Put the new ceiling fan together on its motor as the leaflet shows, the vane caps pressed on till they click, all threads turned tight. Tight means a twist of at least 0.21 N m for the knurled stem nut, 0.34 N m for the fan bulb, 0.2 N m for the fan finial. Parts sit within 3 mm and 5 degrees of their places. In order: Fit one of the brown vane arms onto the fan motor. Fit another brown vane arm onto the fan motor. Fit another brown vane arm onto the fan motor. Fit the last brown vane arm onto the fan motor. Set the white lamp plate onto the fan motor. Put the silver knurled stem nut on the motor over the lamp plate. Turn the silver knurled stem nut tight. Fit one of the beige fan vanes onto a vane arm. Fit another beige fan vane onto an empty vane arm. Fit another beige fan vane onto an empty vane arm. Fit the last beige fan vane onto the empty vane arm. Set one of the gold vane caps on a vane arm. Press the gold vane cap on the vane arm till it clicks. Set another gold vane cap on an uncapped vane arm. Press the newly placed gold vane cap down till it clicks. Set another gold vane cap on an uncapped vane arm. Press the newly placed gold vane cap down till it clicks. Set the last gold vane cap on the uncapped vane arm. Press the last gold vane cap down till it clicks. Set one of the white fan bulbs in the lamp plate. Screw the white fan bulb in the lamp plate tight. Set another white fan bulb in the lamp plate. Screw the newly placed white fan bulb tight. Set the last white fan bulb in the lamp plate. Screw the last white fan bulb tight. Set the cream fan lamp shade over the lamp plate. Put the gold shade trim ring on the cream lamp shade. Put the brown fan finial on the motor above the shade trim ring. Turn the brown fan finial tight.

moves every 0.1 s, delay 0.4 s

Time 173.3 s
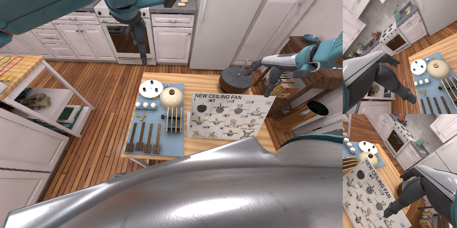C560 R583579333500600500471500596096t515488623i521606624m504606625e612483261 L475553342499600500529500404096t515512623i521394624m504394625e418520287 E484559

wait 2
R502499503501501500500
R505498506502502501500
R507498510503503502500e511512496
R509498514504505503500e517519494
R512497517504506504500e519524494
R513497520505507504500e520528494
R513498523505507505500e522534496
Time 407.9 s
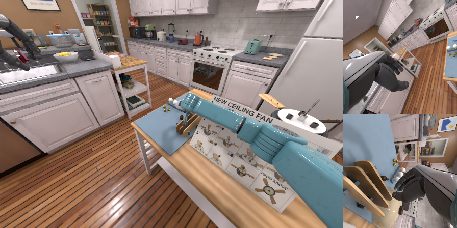C540 R523603384548576544431502572014t516533624i521561625m504561625e571565298 L403520332498594534506534406033t515477624i521429625m504429625e369527247 E500539

R499522500
R500517500
R500510500
hold
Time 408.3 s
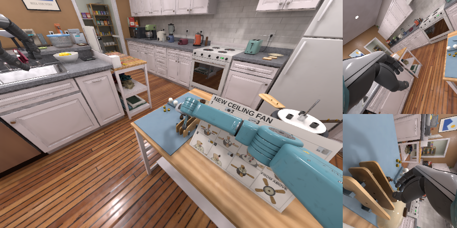C540 R522611384548576543430503572014t516533624i521561625m504561625e569568297 L403520332498594534506534406033t515477624i521429625m504429625e369527247 E500539

hold
hold
hold
Rt500498501i500491497m500491496
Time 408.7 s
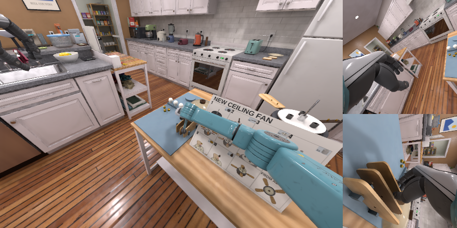C540 R522616384548576543430503572013t515533624i521561625m504561625e568570297 L403520332498594534506534406033t515477624i521429625m504429625e370527247 E500539

Rt502509499
Rt502512498i500491497m500491496
R500501500500500500500t502511497i499491496m500492495
R500500500i499491496m501492495
hold
Rt502509497i500494497m501494497
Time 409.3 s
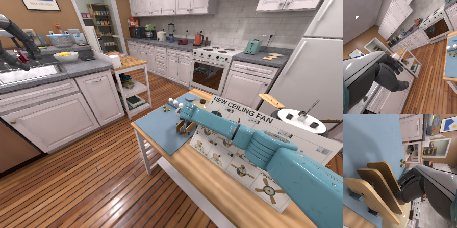C540 R522616384548576543430503572003t515536624i521554623m504554622e568570297 L403520332498594534506534406033t515477624i521429625m504429625e370527247 E500539

Rt501510497
Rm499496498
hold
hold
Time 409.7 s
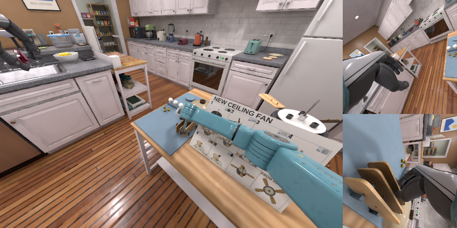C540 R522616384548576543430503572000t516536624i522552622m505551620e568570297 L403520332498594534506534406033t515477624i521429625m504429625e370527247 E500539

hold
R500490500
R500477500
R500459501e506479507
R500447501499501501500e506472508
R500439501498505505500
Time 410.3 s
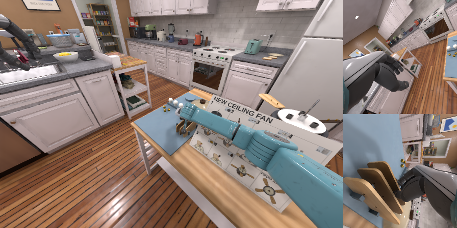C540 R522616384548577543430504572000t516536624i522552622m504551620e568569297 L403520332498594534506534406033t515477624i521429625m504429625e370527247 E500539

R500439501496509509500
R501442502495514514500
R501446503493517517500
R502448503492519518500
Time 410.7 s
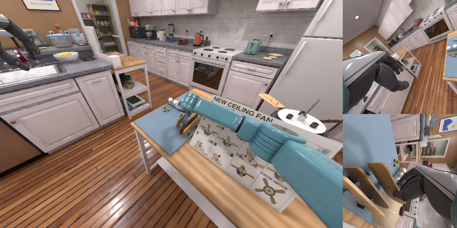C540 R522601384548577543431503572000t516536624i522551621m504551620e570562299 L403520332498594534506534406033t515477624i521429625m504429625e369527247 E500539

R502448502493519519500
R503449501493519519500
R505451500493519519500
R512458496492520520500
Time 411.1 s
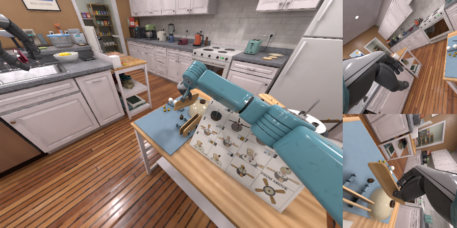C540 R522574385537590525448497585000t516536624i522551621m504551620e565547302 L403520332498594534506534406033t515477624i521429625m504429625e369527247 E500539

R522467490492521521500e514480498
R533480482492521521500
R540491476492520520500
R544498473492519519500
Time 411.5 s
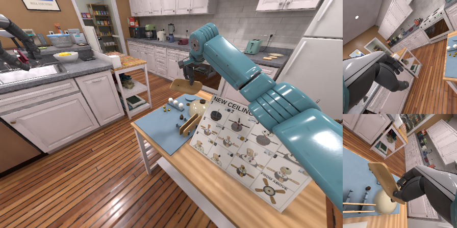C540 R523553384514599507475496597000t516536624i522551621m504551620e560534302 L403520332498594534506534406033t515477624i521429625m504429625e370527247 E500539

R545500472492519519500
R545502472492519519500
R545502471492519519500
R545502471492518518500e543518479
